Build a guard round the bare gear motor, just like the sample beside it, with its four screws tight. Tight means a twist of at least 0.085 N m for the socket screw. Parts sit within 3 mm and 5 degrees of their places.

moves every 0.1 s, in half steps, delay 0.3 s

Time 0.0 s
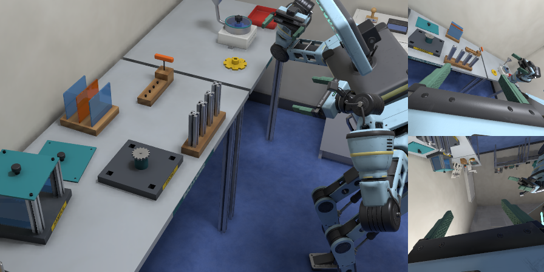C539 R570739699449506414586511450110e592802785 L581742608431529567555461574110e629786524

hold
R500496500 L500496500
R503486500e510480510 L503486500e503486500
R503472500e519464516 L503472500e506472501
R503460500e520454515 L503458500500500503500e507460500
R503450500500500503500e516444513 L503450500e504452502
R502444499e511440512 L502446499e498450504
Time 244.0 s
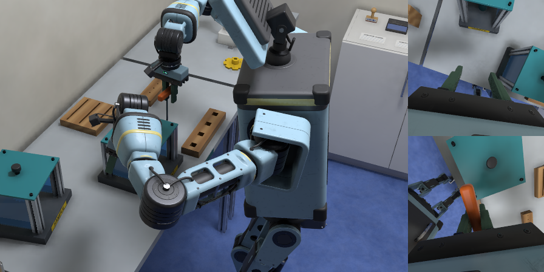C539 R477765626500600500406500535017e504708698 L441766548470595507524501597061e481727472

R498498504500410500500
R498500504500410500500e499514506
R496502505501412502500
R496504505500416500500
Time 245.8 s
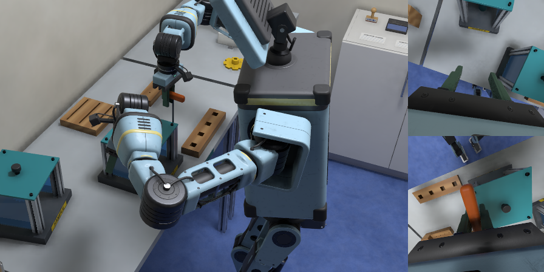C539 R475770628500600501452500412017e503718700 L441766548470595507524501597061e481727472

R498504501
hold
R500502500
hold
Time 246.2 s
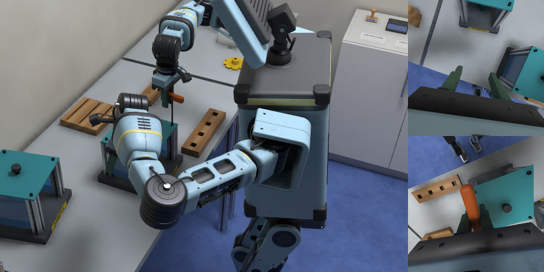C539 R475771629500600501452501412017e503719700 L441766548470595507524501597061e481727472

R500500500
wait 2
R501500502500508500500
R502502503500516500500
R502504503500526500500
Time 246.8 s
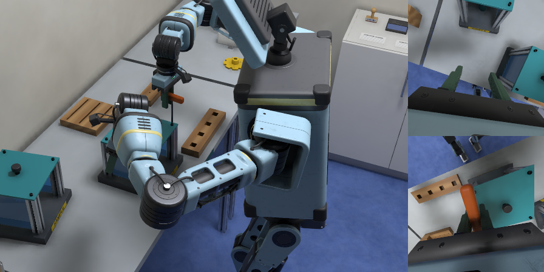C539 R475772629500600501452500412017e503719700 L441766548470595507524501597061e481727472

R503504505500534500500
R503502505500540500500
R505502504502540499500
R505502504502540499500
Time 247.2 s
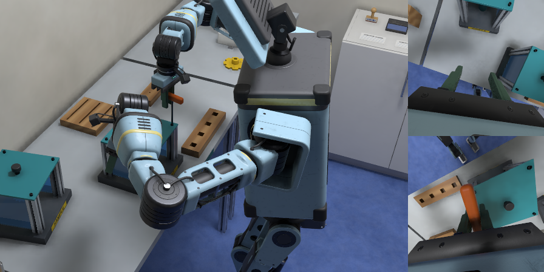C539 R475772629499600501440500420017e504719701 L441766548470595507524501597061e481727472

R505502504500538500500
R506502505500538500500
R507502503500540500500
R507502503502540499500
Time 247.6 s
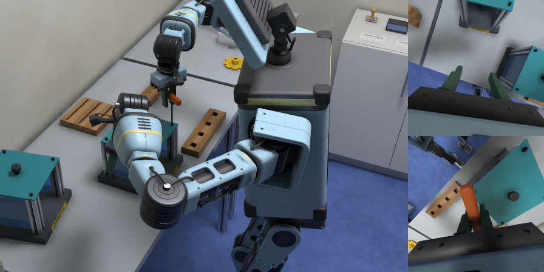C539 R476772630500600501419500441017e504719701 L441766548470595507524501597061e481727472

R507502503502538499500
R507502503500538500500
R507502503500538500500
R506502501502538499500
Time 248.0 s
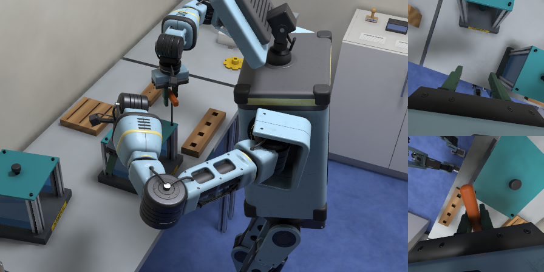C539 R477772631500600501405500467017e505718702 L441766548470595507524501597061e481727472

R506500501500538497500
R507500500500538500500
R507500500500538500500
R507502500500538500500
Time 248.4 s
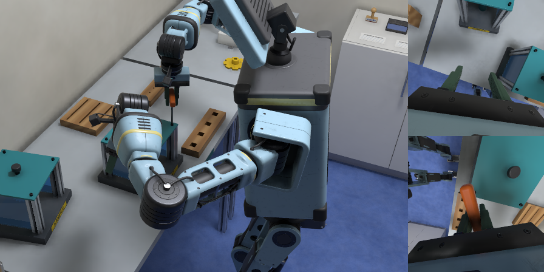C539 R479772631500600502400500496017e505718702 L441766548470595507524501597061e481727472

R507502500499540498500
R506502498500540497500
R506502498500538497500
R506502498502528499500
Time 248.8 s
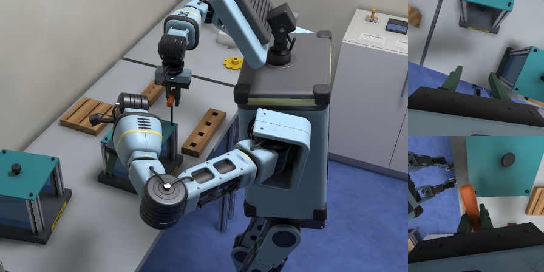C539 R480772631500600501404500527017e506717703 L441766548470595507524501597061e481727472

R504502499500518500500
R503500500500514500500
R503500500500514497500
R502500499500514497500
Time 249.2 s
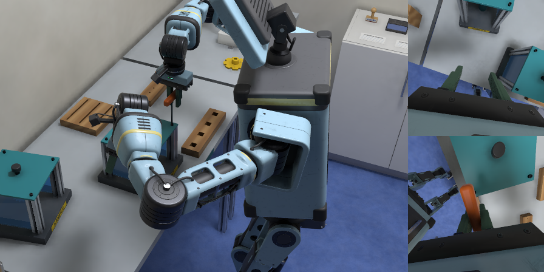C539 R481772631500600501411499546017e506717703 L441766548470595507524501597061e481727472

R500500500500494500500
hold
hold
R500500500500500500500
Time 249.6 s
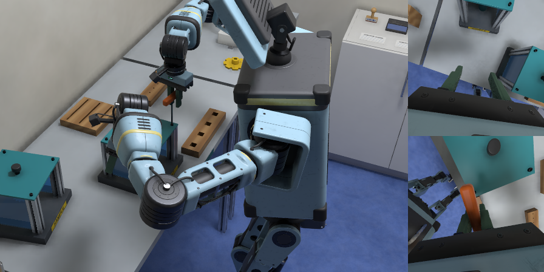C539 R481772630501600501415500553017e506717703 L441766548470595507524501597061e481727472

hold
R500498500
R500496500
R500492500
R500488500
R500488500
R500492500
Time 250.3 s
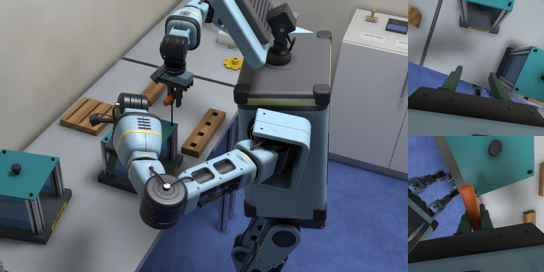C539 R481772631500600501413500549017e506717703 L441766548470595507524501597061e481727472

hold
hold
R500494500
R500484500
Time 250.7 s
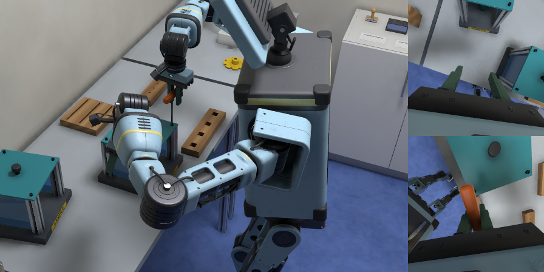C539 R481770631500600501413500549017e506716703 L441766548470595507524501597061e481727472

R498468494
R494456485500498500500
R485454469500492500500
R475464447500488500500
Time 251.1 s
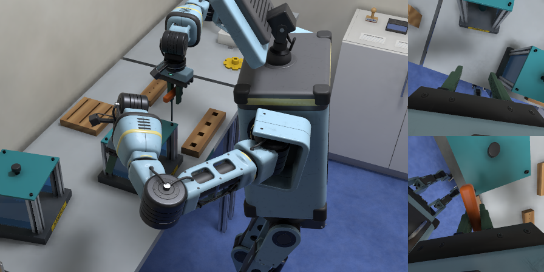C539 R481767631500600501413500549017e506714702 L441766548470595507524501597061e481727472

R466480428500484500500e458480430
R461492413500482500500e453484416
R457498408500480500500
R457500408500480500500
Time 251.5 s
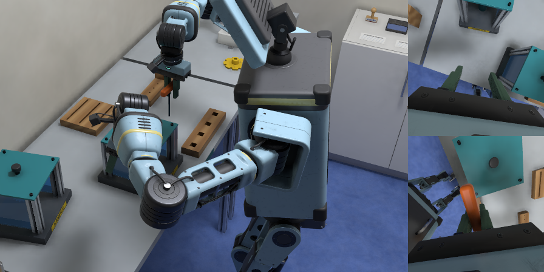C539 R477759622500600501410500544017e500710692 L441766548470595507524501597061e481727472

R463506416500482500500
R468520430501484502500
R476534448500488503500
R485544469498494501500
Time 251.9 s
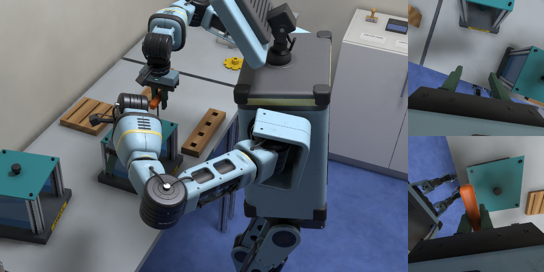C539 R468758602501600502405501530017e491710672 L441766548470595507524501597061e481727472

R494544487
R498534497500498500500e496512498
R500518500
hold
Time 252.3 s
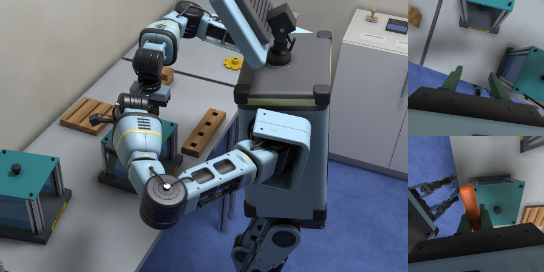C539 R464766593501600502403500523017e488715664 L441766548470595507524501597061e481727472

R500502500
hold
hold
R501500502
